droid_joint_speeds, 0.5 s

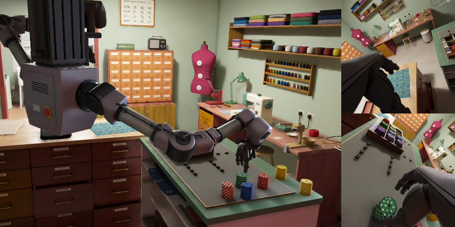R joints 25 61 72 88 -86 -57, 478 -601 1011, 0 0 -100, 71 71 0, 59, tips 15 10 124, 24 84 125, 5 84 125, -11 40 66, -27 38 59. L joints 18 138 119 125 -51 25, 416 414 1378, 0 0 -100, -100 0 0, 96, tips 15 12 123, 26 -105 124, 5 -106 125, -16 -106 122, -40 -102 103. Torso joints 803. Base. Camera -698 -1166 1545, 75 62 -24, 64 -76 3

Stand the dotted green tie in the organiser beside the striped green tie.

[-0.02, -0.04, -0.05, -0.03, 0.03, -0.06, 0.40, 0.000, 0.003, 0.000, 0.000, -0.003, 0.000, 0.000, -0.002, 0.000, 0.000, 0.000, 0.000, 0.000, 0.000, 0.000, 0.00, 0.00, 0.00, 0.00, 0.00, 0.00, 0.00, 0.000, 0.000, 0.000, 0.000, 0.000, 0.000, 0.000, 0.000, 0.000, 0.000, 0.000, 0.000, 0.000, 0.000, 0.000, 0.000, 0.001, 0.002, 0.002]
